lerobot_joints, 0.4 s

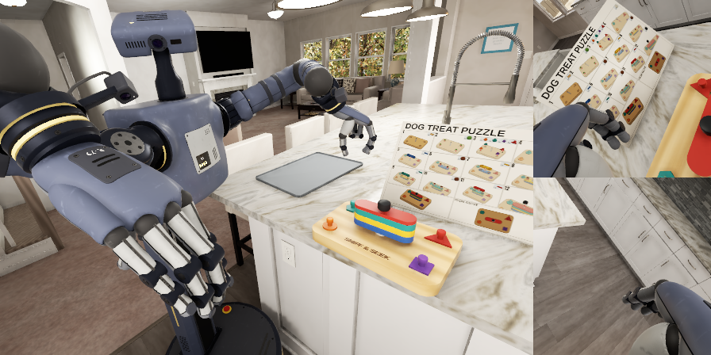R joints 45 125 -29 123 113 -57 14, 366 -439 1233, 0 0 -100, 100 0 0, 96, tips 15 -12 123, 21 106 124, 4 106 125, -13 107 122, -28 104 102. L joints 115 37 -101 114 74 -94 102, 521 153 1164, 0 0 -100, -88 -47 0, 47, tips 15 -16 124, 24 -77 125, 6 -78 125, -10 -41 66, -22 -40 59. Torso joints 759. Base. Camera 540 -584 1409, -35 85 -40, 94 34 -9
{"right_j1.pos": 44.7, "right_j2.pos": 124.7, "right_j3.pos": -29.2, "right_j4.pos": 122.5, "right_j5.pos": 112.7, "right_j6.pos": -57.3, "right_j7.pos": 14.3, "right_grip.pos": 100, "right_thumb_x.pos": 14.9, "right_thumb_y.pos": -12.0, "right_thumb_z.pos": 123.1, "right_index_x.pos": 21.1, "right_index_y.pos": 105.6, "right_index_z.pos": 124.2, "right_middle_x.pos": 3.9, "right_middle_y.pos": 106.3, "right_middle_z.pos": 125.3, "right_ring_x.pos": -12.5, "right_ring_y.pos": 106.7, "right_ring_z.pos": 121.6, "right_little_x.pos": -28.2, "right_little_y.pos": 104.4, "right_little_z.pos": 102.2, "left_j1.pos": 115.5, "left_j2.pos": 37.5, "left_j3.pos": -101.4, "left_j4.pos": 114.4, "left_j5.pos": 74.0, "left_j6.pos": -94.2, "left_j7.pos": 102.4, "left_grip.pos": 49, "left_thumb_x.pos": 15.1, "left_thumb_y.pos": -15.9, "left_thumb_z.pos": 124.3, "left_index_x.pos": 23.5, "left_index_y.pos": -77.4, "left_index_z.pos": 125.2, "left_middle_x.pos": 6.2, "left_middle_y.pos": -77.7, "left_middle_z.pos": 125.5, "left_ring_x.pos": -10.1, "left_ring_y.pos": -40.5, "left_ring_z.pos": 65.6, "left_little_x.pos": -21.8, "left_little_y.pos": -39.5, "left_little_z.pos": 59.1, "t1.pos": 759.0, "forward.pos": 0.0, "left.pos": 0.0, "turn_left.pos": 0.0}

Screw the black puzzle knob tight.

{"right_j1.pos": 44.7, "right_j2.pos": 124.7, "right_j3.pos": -29.3, "right_j4.pos": 122.5, "right_j5.pos": 112.7, "right_j6.pos": -57.3, "right_j7.pos": 14.3, "right_grip.pos": 100, "right_thumb_x.pos": 14.9, "right_thumb_y.pos": -12.0, "right_thumb_z.pos": 123.1, "right_index_x.pos": 21.1, "right_index_y.pos": 105.6, "right_index_z.pos": 124.3, "right_middle_x.pos": 3.9, "right_middle_y.pos": 106.3, "right_middle_z.pos": 125.3, "right_ring_x.pos": -12.6, "right_ring_y.pos": 106.7, "right_ring_z.pos": 121.6, "right_little_x.pos": -28.2, "right_little_y.pos": 104.3, "right_little_z.pos": 102.2, "left_j1.pos": 115.4, "left_j2.pos": 37.6, "left_j3.pos": -101.4, "left_j4.pos": 114.7, "left_j5.pos": 73.9, "left_j6.pos": -94.2, "left_j7.pos": 102.6, "left_grip.pos": 49, "left_thumb_x.pos": 15.5, "left_thumb_y.pos": -16.0, "left_thumb_z.pos": 124.5, "left_index_x.pos": 23.5, "left_index_y.pos": -77.6, "left_index_z.pos": 125.2, "left_middle_x.pos": 6.2, "left_middle_y.pos": -78.0, "left_middle_z.pos": 125.7, "left_ring_x.pos": -10.1, "left_ring_y.pos": -40.6, "left_ring_z.pos": 65.7, "left_little_x.pos": -21.5, "left_little_y.pos": -39.5, "left_little_z.pos": 59.1, "t1.pos": 759.0, "forward.pos": 0.0, "left.pos": 0.0, "turn_left.pos": 0.0}
